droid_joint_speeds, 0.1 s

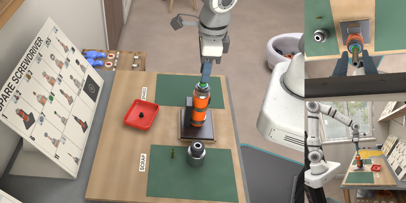R joints -45 5 120 0 55 23, 343 278 230, 0 0 -100, 37 -93 0, 28. Torso joints 450. Camera 201 911 734, 31 -65 -70, -90 -43 1

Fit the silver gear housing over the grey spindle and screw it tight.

[-0.02, -0.16, -0.25, 0.00, 0.40, 0.02, 0.75, 0.000]
